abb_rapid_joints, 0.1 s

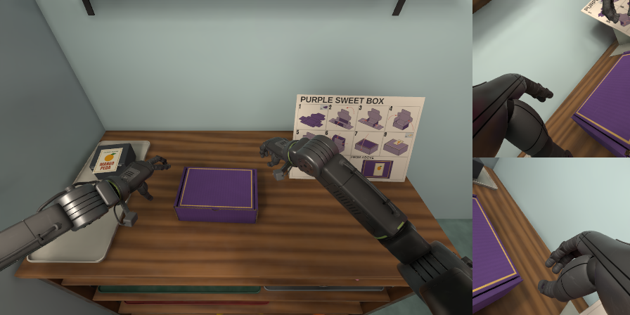R joints 35 31 -39 105 32 -60 19, 582 -100 1014, 23 12 -97, 86 43 26, 19, tips 13 31 104, 17 64 105, 3 63 105, -10 60 102, -23 67 92. L joints 20 65 -41 122 20 -30 45, 511 207 1017, 43 -20 -88, -80 38 -47, 81, tips 13 10 103, 19 -86 105, 5 -90 105, -8 -34 56, -18 -33 50. Torso joints 826. Base. Camera 134 0 1497, 69 -1 -72, -1 -100 0
T_ROB_R: MoveAbsJ [35.1,31.3,-39.1,104.7,31.8,-60.4,18.9], vmax, fine, tool0;
T_ROB_R: g_MoveTo 19.4;
T_ROB_R: Set_thumb [12.8,31.3,104.3];
T_ROB_R: Set_index [17.3,63.6,105.4];
T_ROB_R: Set_middle [3.5,62.9,105.2];
T_ROB_R: Set_ring [-10.1,60.3,102.2];
T_ROB_R: Set_little [-22.7,66.9,92.1];
T_ROB_L: MoveAbsJ [20.1,65.0,-41.3,122.2,19.6,-30.0,45.3], vmax, fine, tool0;
T_ROB_L: g_MoveTo 80.6;
T_ROB_L: Set_thumb [12.5,10.1,102.9];
T_ROB_L: Set_index [19.5,-85.7,105.4];
T_ROB_L: Set_middle [5.1,-89.5,105.0];
T_ROB_L: Set_ring [-8.1,-33.9,55.6];
T_ROB_L: Set_little [-17.9,-33.0,49.7];
Set_torso [826.3];
Set_base [0.0,0.0,0.0];

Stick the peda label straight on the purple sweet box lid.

T_ROB_R: g_MoveTo 13.3;
T_ROB_R: Set_thumb [12.8,33.7,104.3];
T_ROB_R: Set_index [17.3,58.6,105.4];
T_ROB_R: Set_middle [3.5,57.9,105.2];
T_ROB_R: Set_ring [-10.1,55.3,102.2];
T_ROB_R: Set_little [-22.6,64.5,92.1];
T_ROB_L: Set_index [19.7,-88.8,103.8];
T_ROB_L: Set_middle [5.1,-89.6,104.9];
T_ROB_L: Set_ring [-8.2,-33.6,56.0];
T_ROB_L: Set_little [-17.8,-33.1,49.7];
Set_base [-0.1,-0.1,0.0];
